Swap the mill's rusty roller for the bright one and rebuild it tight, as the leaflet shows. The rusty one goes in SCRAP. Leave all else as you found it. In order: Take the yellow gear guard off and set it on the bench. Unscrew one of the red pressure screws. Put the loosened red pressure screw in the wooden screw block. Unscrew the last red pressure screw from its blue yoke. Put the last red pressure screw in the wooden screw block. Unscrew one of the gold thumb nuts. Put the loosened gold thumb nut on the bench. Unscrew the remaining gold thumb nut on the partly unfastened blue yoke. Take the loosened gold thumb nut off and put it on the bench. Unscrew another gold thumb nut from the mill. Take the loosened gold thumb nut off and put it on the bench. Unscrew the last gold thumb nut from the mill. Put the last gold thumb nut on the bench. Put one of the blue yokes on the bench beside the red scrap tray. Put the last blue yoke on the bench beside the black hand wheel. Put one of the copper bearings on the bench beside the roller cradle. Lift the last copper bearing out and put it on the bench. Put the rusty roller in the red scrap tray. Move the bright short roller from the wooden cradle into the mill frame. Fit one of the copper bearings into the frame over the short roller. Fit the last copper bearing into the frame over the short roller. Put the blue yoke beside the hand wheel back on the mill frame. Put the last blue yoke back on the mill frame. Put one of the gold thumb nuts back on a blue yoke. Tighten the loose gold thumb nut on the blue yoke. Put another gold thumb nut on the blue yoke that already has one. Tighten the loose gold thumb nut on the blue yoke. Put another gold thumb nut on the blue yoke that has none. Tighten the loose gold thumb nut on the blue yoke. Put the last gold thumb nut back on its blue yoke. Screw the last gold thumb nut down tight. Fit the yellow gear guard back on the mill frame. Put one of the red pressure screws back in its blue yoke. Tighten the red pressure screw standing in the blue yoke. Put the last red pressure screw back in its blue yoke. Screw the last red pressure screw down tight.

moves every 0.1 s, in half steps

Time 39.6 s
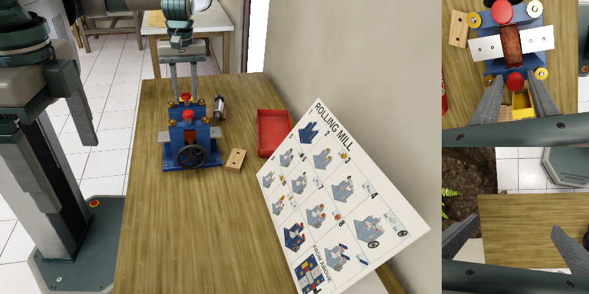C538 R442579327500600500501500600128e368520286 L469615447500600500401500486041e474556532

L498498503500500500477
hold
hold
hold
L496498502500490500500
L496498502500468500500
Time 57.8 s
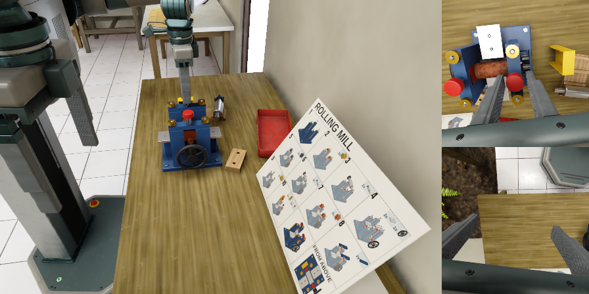C538 R442579327500600500501500600128e368520286 L469614448500600500490500599038e474549532

L497498501500646500500
L497498501500646500500
L497498501500646500500
L498500503500646500500e500504500
L498498503500646500500
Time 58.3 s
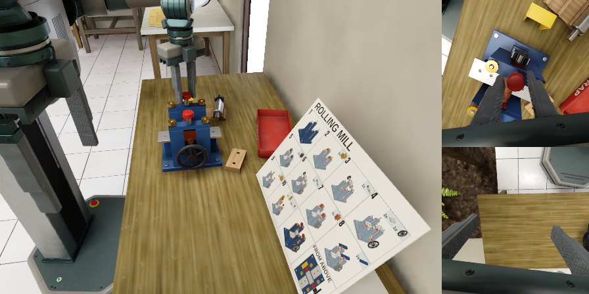C538 R442579327500600500501500600128e368520286 L469614447500600500580500560038e474552532

L498498503500646500500
L499498502500644500500
L499498502500644500500
L499498502500646500500
L497498501498646499500
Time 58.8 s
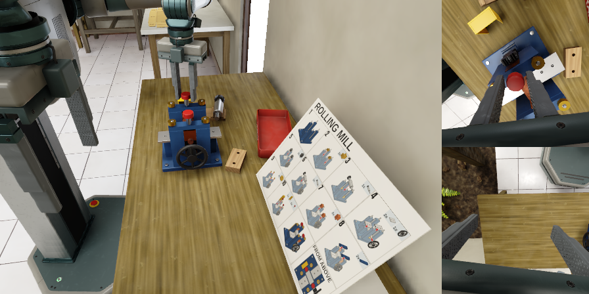C538 R442579327500600500501500600128e368520286 L469614447499600500596501472038e474553532

L496498502498646499500
L496500502498646499500e500506500
L498498503500646500500
L499498502501646498500
L499498502500646500500
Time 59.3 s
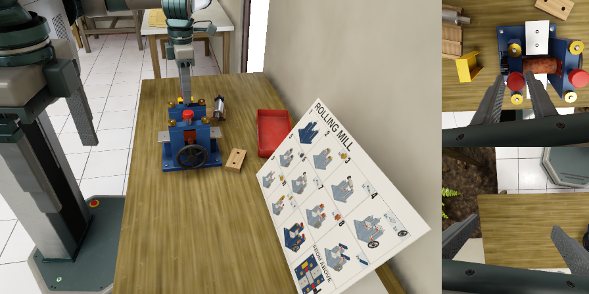C538 R442579327500600500501500600128e368520286 L469614448500600500515500401038e474554532

L499498502500646500500
L499498502500646500500
L499498502498644499500
L497500501498644499500e500502500
L496500502500640500500
